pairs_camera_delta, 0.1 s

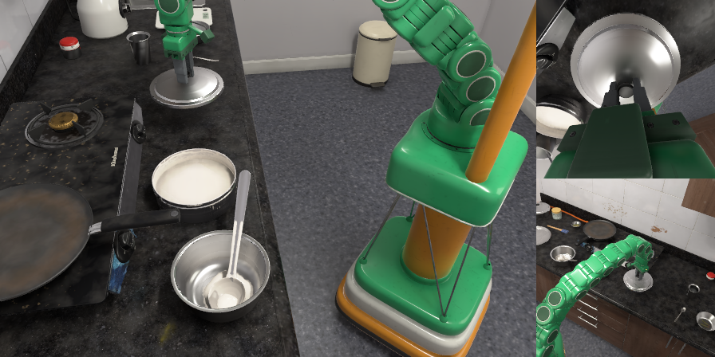R -223 -280 1199, 0 73 68, 31 -65 69, 27. Camera 750, 0 -73 -68

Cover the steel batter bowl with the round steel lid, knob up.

position x=+8 y=+35 z=-37 rotation rx=-0.3 ry=+0.1 rz=-0.2 grip=-27
